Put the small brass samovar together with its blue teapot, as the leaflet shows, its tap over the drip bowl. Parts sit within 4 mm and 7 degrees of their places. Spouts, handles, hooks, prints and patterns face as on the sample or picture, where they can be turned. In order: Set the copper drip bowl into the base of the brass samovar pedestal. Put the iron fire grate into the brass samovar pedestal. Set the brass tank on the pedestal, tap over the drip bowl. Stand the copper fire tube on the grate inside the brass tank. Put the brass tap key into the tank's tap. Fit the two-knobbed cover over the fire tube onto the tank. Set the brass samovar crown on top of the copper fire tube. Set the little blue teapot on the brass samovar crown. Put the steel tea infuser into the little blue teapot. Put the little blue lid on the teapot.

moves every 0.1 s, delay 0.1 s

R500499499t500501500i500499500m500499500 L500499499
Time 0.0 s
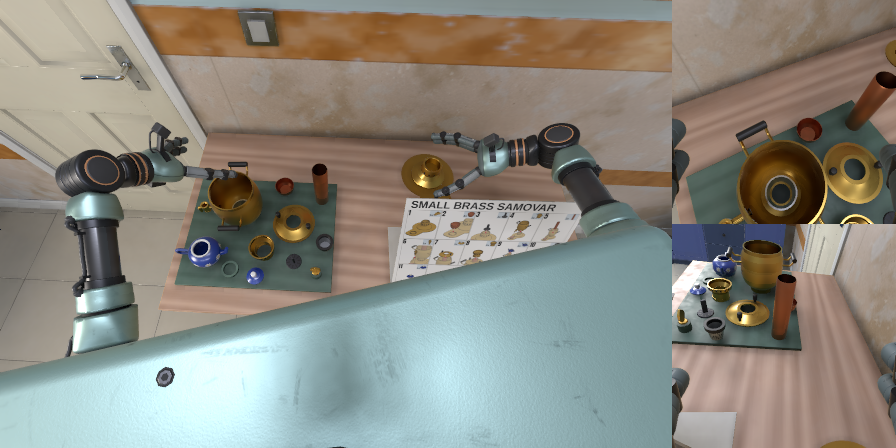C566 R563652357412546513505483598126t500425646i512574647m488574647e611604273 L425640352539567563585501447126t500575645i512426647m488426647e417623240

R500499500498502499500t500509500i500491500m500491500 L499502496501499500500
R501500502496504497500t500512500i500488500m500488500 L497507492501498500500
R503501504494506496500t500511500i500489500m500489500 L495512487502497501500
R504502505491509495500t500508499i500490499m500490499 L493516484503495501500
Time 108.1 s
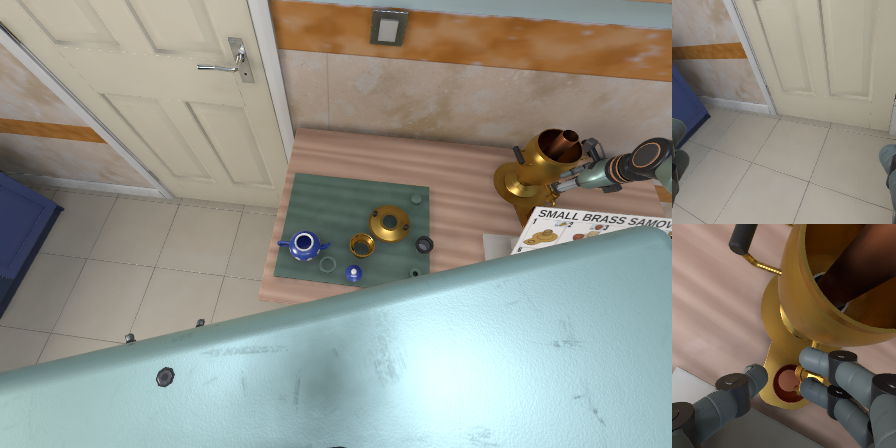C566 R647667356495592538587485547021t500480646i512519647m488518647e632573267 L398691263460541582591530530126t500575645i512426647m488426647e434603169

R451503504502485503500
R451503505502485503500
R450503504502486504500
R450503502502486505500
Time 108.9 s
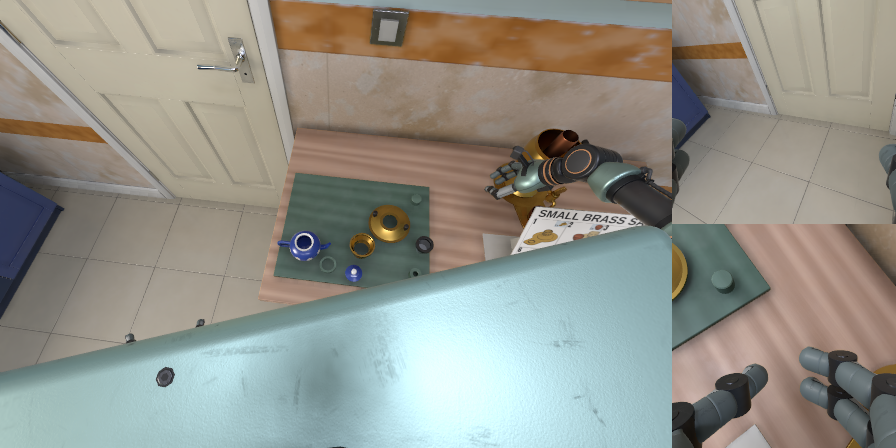C566 R604672357469588537562489578021t500480646i512519647m488518647e627587263 L398691263460542581591530530126t500575645i512426647m488426647e434603169

R453511490501488505500
R453512489501488505500
R455514487500489505500
R456516486500490505500
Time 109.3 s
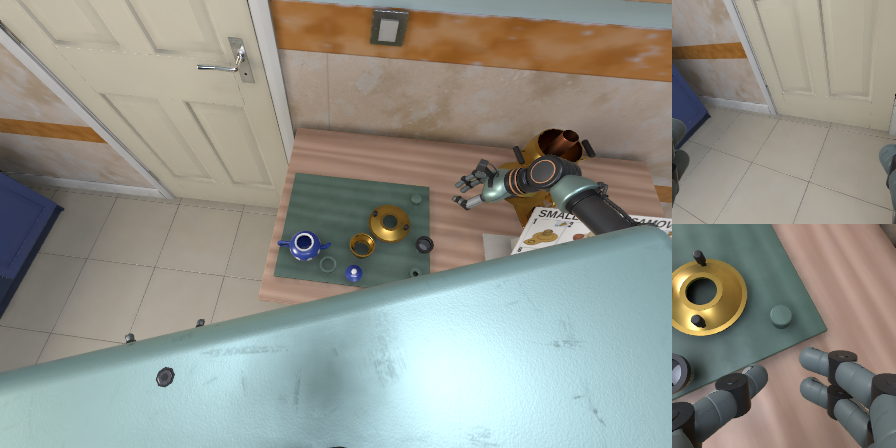C566 R585676353458585532549492587021t500480646i512519647m488518647e619599260 L398691263460542581591530530126t500575645i512426647m488426647e434603169

R458518485499490505500
R458520483499489506500
R462522482499490507500
R468523483499492506500
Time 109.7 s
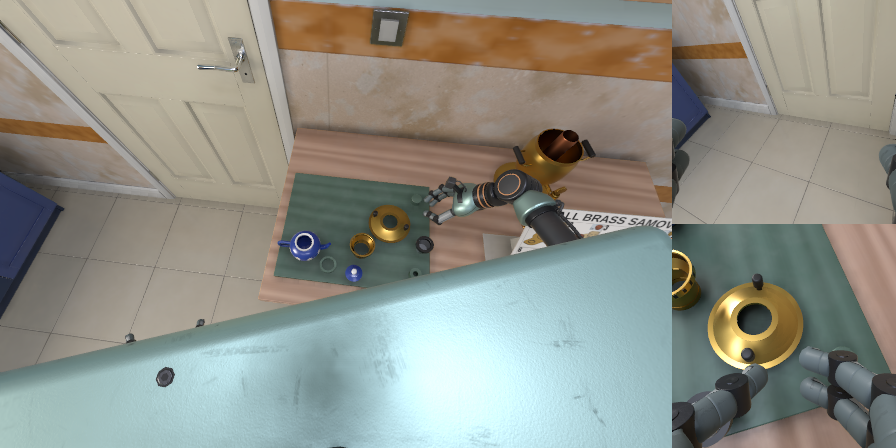C566 R564686345445581522533497594021t500480646i512519647m488518647e607611258 L399691263460542581591530530126t500575645i512426647m488426647e434603169

R476519485499493505500
R484515488499495504500
R493507494
R498502498500499501500
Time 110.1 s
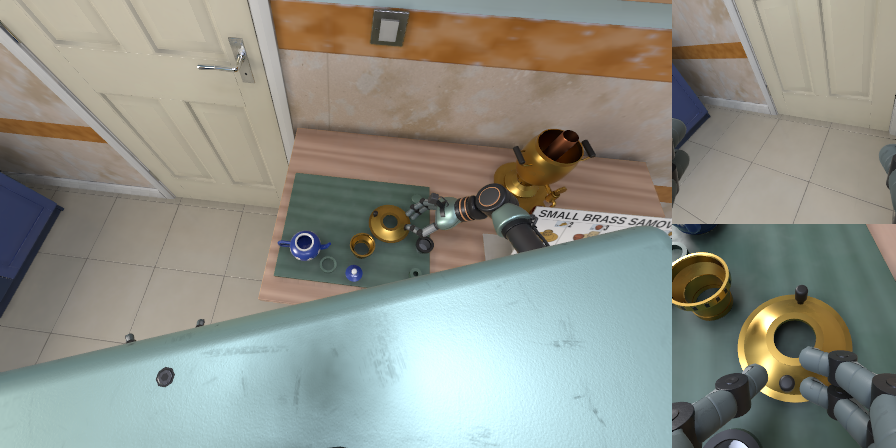C566 R554694339438577516525500597021t500480646i512519647m488518647e598617257 L399691263460542582591530530126t500575645i512426647m488426647e434603169

hold
hold
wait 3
R501500500
hold
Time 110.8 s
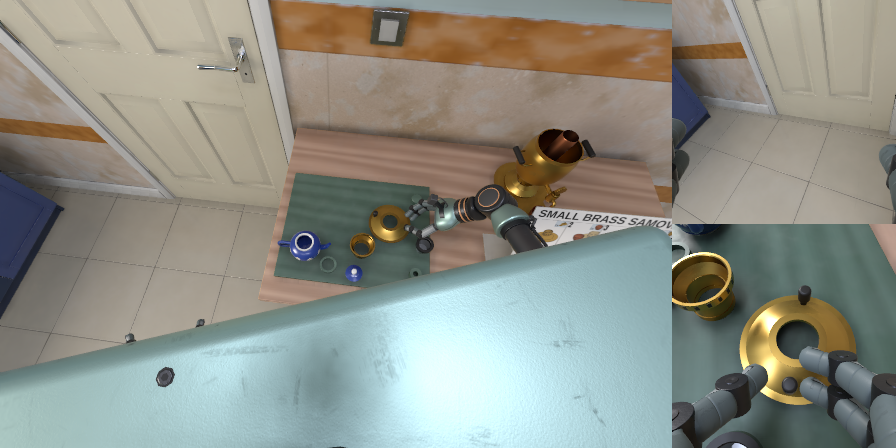C566 R554694339437576516524500597021t500480646i512519647m488518647e597617257 L399691263460542582591530530126t500575645i512426647m488426647e434603169

hold
hold
R500509500
R500518501500501499500
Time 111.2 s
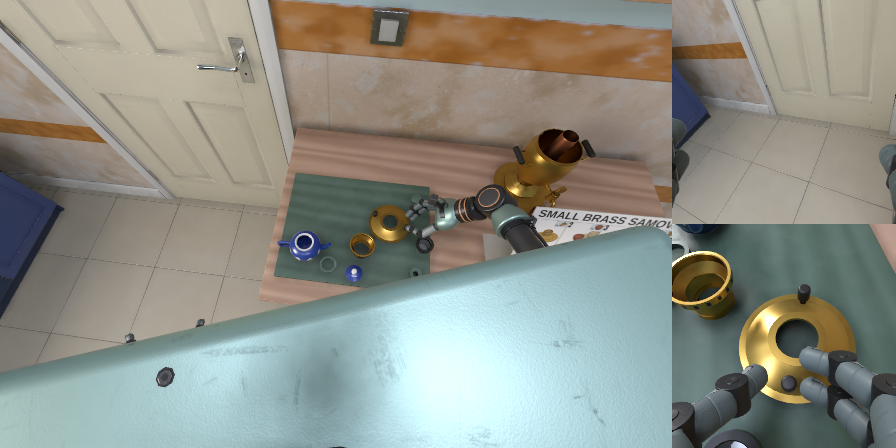C566 R555694339437576516524500597021t500480646i512519647m488518647e597617257 L399691263460541582591530530126t500575645i512426647m488426647e434603169

R499520501
R499518500
R500516499
R500512500
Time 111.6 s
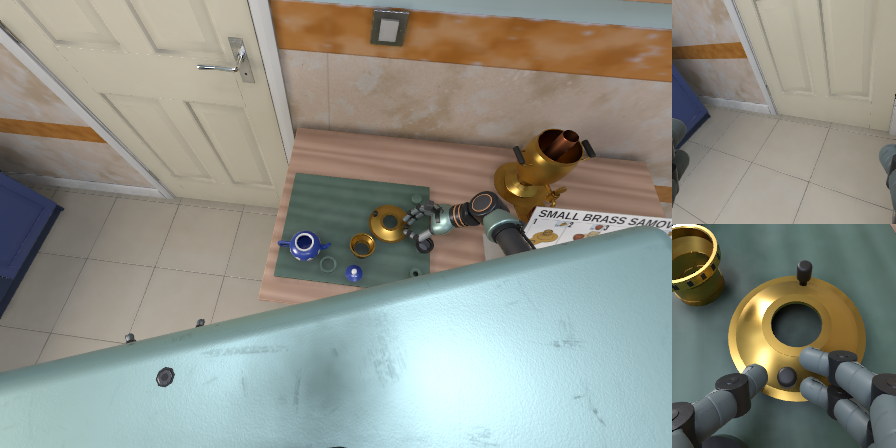C566 R555702339438577516525500597021t500480646i512519647m488518647e593620260 L399691263460542582591530530126t500575645i512426647m488426647e434603169

R500506500
hold
hold
Rt500504500i500495500m500496500
Rt500505500m500495500
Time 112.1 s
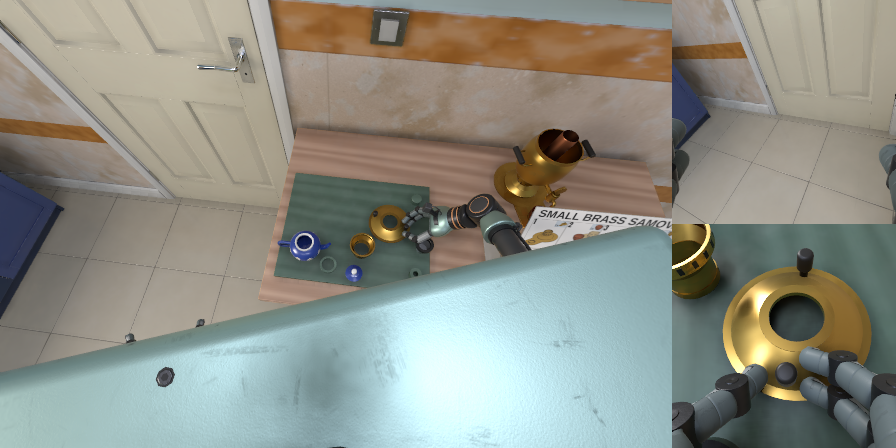C566 R554706339438577516525500597021t500480646i512519647m488518647e591621261 L399691263460542582591530530126t500575645i512426647m488426647e434603169

Rt500505500i500494500m500495500
Rt500505500i500494500m500495500
Rt500505500i500494500m500495500
Rt500505500i500494500m500495500
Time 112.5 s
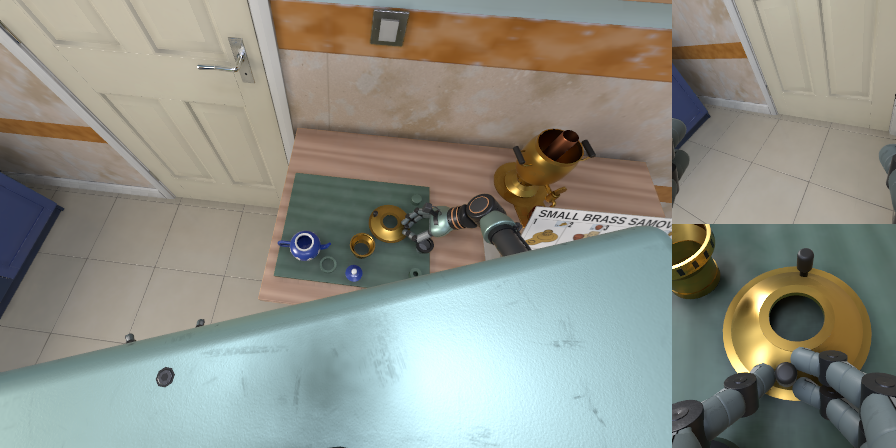C566 R554706339438577516525500597009t500486646i512512647m488513647e591621261 L399691263460542582591530530126t500575645i512426647m488426647e434603169

Rt500500499i500499500m500497500
Rt500508496i500493496m500494497
Rt500516492i500487493m500488494
Rt500523488i500483491m500484492
Rt500521489i500484493
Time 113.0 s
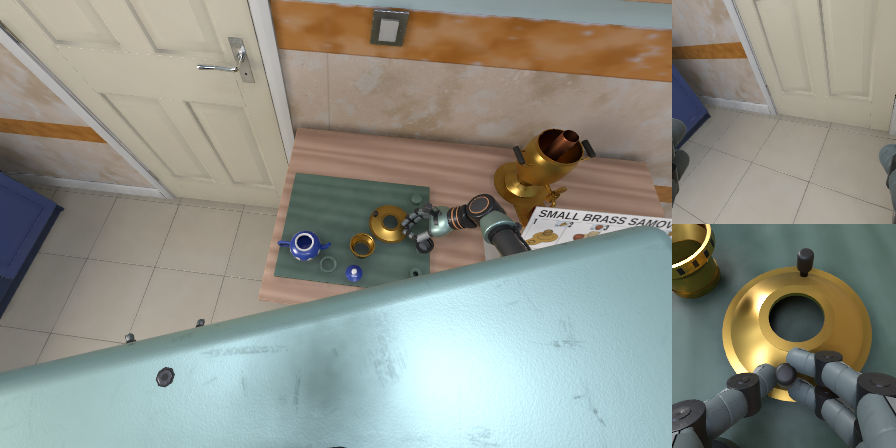C566 R555706339438577516525500597005t500488645i512510646m488510646e591621261 L399691263460542582591530530126t500575645i512426647m488426647e434603169

Rt500520490
Ri500484493
Rt500514494i500488495m500490496
Rt500513494
R500498499
R500494499
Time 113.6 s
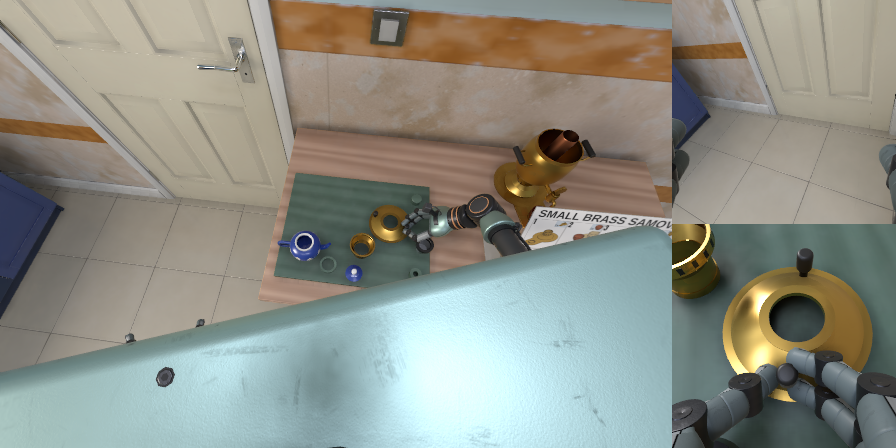C566 R554706339438577516525500597004t500489645i512510646m488510646e591621261 L399691263460542582591530530126t500575645i512426647m488426647e434603169

R500490500
R500485500
R500483499
R500482499
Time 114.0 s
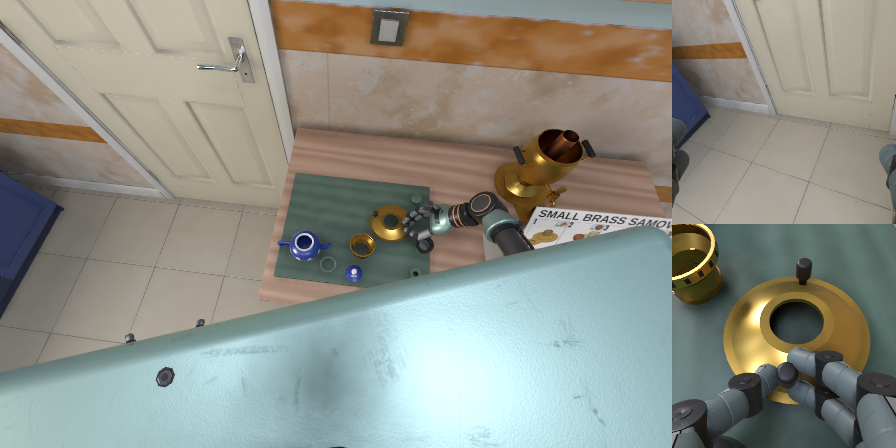C566 R554702339438577516525500597004t500489645i512511647m488509646e593620259 L399691263460542582591530530126t500575645i512426647m488426647e434603169

R500481500
R500488500t500516493i500485493m500489495
R500495500t500517491i500484492m500487494
Rt500519490i500482491m500486493
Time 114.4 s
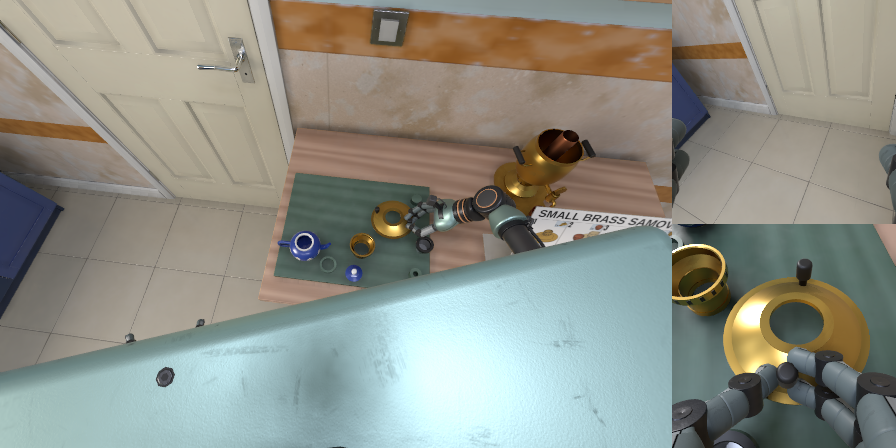C566 R555696339439577516525500597004t500489645i512510647m488509646e596618257 L398691263460541582591530530126t500575645i512426647m488426647e434603169

Rm500486494
R500498500500500501500
R503495504500504501500
R506491510500508501500
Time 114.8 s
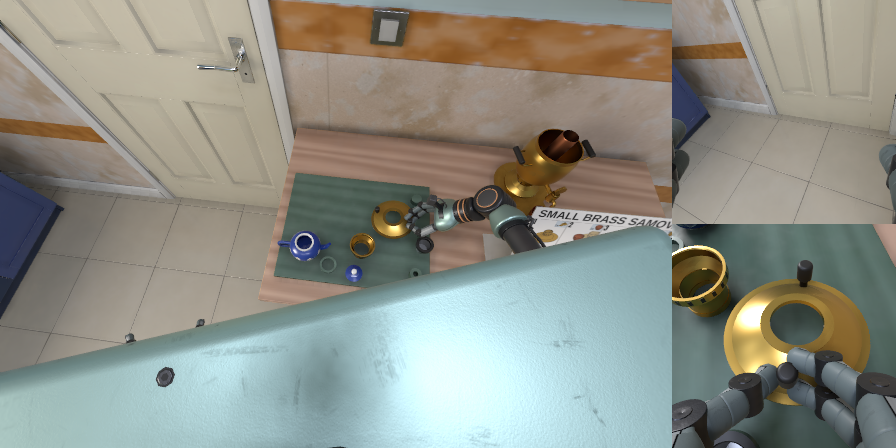C566 R555696339438577516525500597004t500489645i512510647m488509646e596618257 L399691263460542582591530530126t500575645i512426647m488426647e434603169

R510486515501513501500
R512483519501517501500
R514482520501518501500
R515481521501518501500
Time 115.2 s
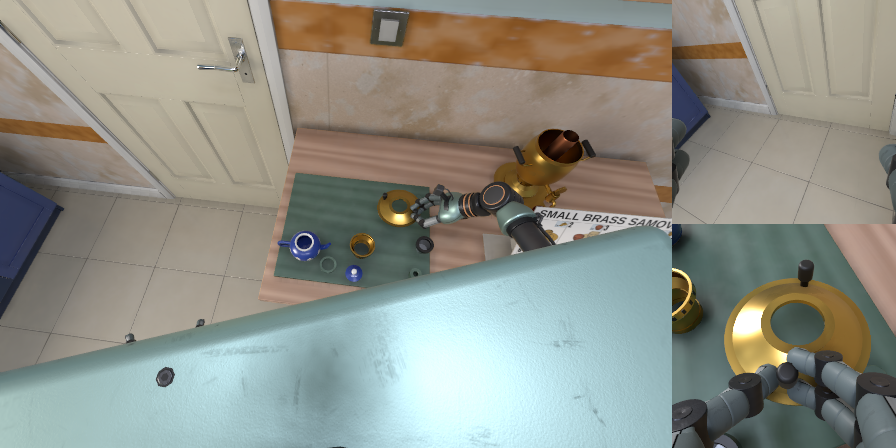C566 R559690346442576527543500590004t500489645i512510647m488509646e600616257 L398691263460542582591530530126t500575645i512426647m488426647e434603169

R516482521501519501500
R517481522501519501500
R518481522501519501500
R519480522501519501500
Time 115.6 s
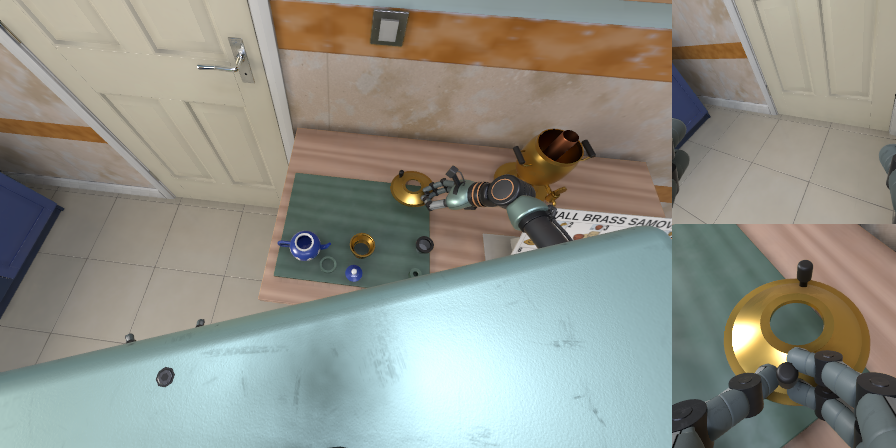C566 R565684355450576541564500577004t500489645i512510647m488509646e606612257 L398691263460542582591530530126t500575645i512426647m488426647e434603169

R520481521502519501500
R521481521502519500500
R522481520501518500500
R523480519501518501500
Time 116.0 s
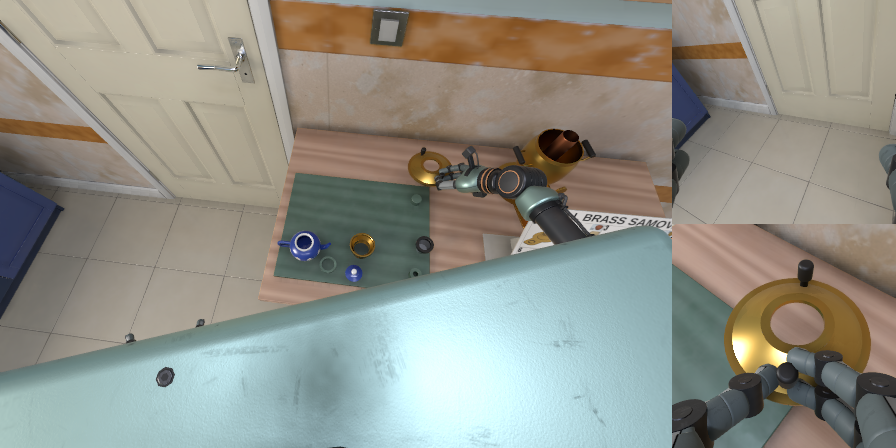C566 R575675366465575556585500553004t500489645i512510647m488509646e610609258 L398691263460542582591530530126t500575645i512426647m488426647e434603169

R523481518502518501500
R524481518502518500500
R525480517501519500500
R525479516501519500500
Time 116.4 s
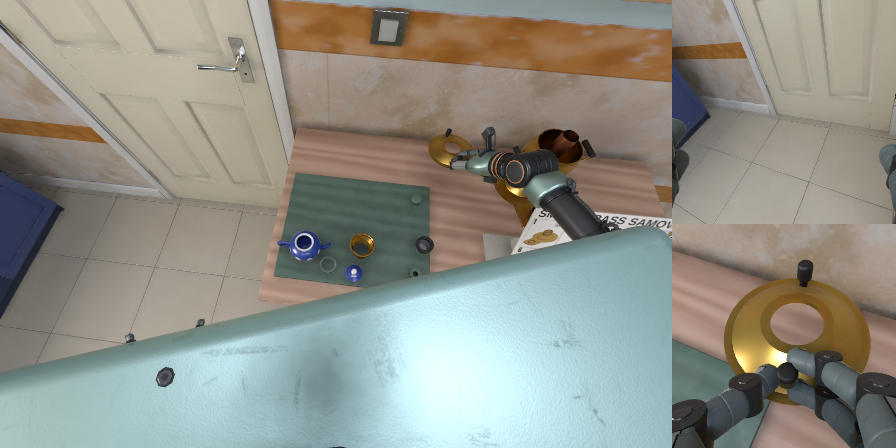C566 R586667375481574565596500529004t500489645i512510647m488509646e613605261 L398691263460542582591530530126t500575645i512426647m488426647e434603169

R524479515502519500500
R525479513502520499500
R525478511501520499500
R524478510501519500500
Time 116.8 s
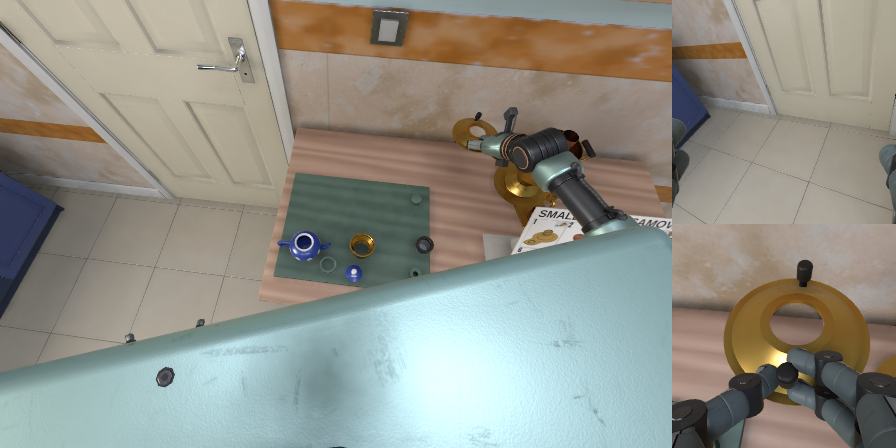C566 R598659382501573568600499500004t500489645i512510647m488509646e615603265 L398691263460542581591530530126t500575645i512426647m488426647e434603168

R524479509501519500500
R523481507501519499500
R524481506502519499500
R523483504501519499500
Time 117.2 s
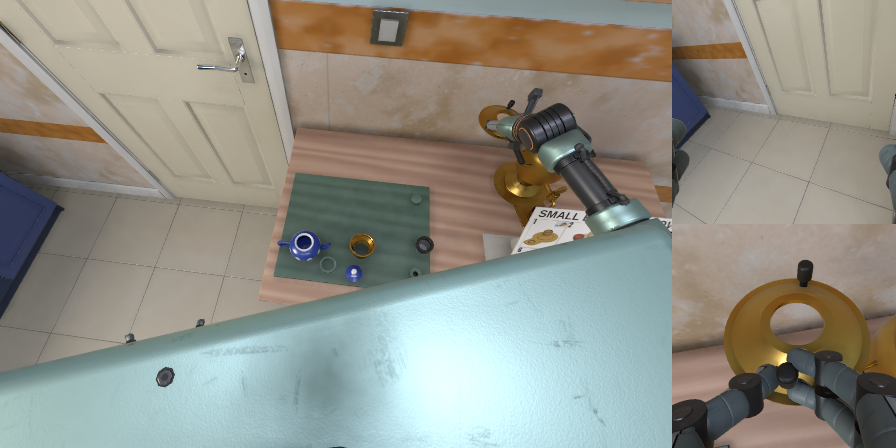C566 R610650386521573566596499471004t500489645i512510647m488509646e615601270 L398691263460542581591530530126t500575645i512426647m488426647e434603168

R523484502501519499500
R522486501501518499500
R524488500501519499500t500519491i500481490m500487495
R524489500501519498500
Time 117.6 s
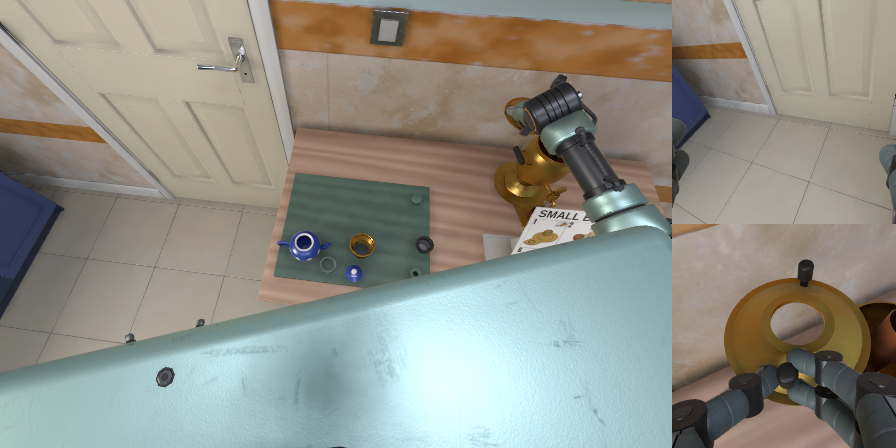C566 R621644388539572558584499445004t500489645i512510647m488509646e613601276 L398691263460542581591530530126t500575645i512426647m488426647e434603168

R524492499501519498500
R524494498501519499500
R524495496500519499500
R523496495500518498500
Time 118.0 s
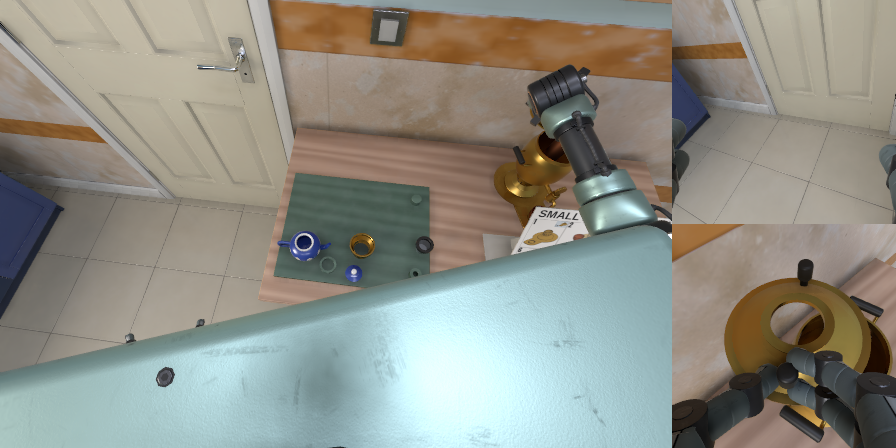C566 R631641388553571547567499426004t500489645i512510647m488509646e608602282 L398691263460542581591530530126t500575645i512426647m488426647e434603168

R524498495501518498500
R522499495501517499500
R518499495500514499500
R512499496500510498500
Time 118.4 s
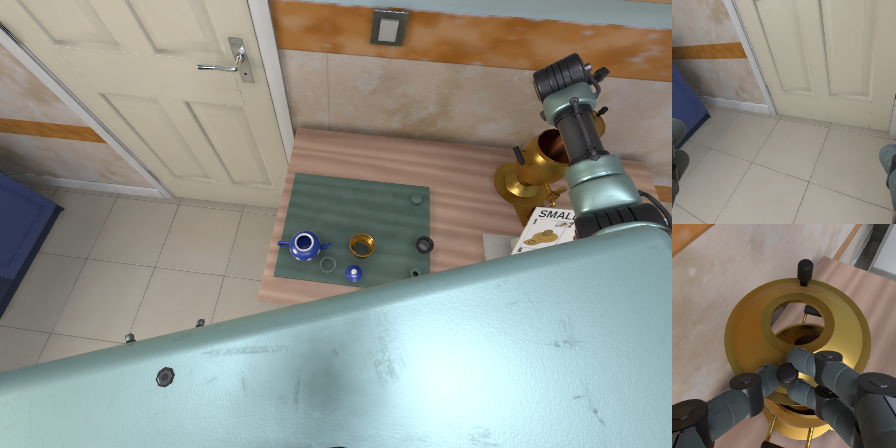C566 R643641386565570528541499409004t500489645i512510647m488509646e604602289 L398691262460542581591530530126t500575645i512426647m488426647e434603168

R505499497500505499500
hold
R499497498500500499500
hold
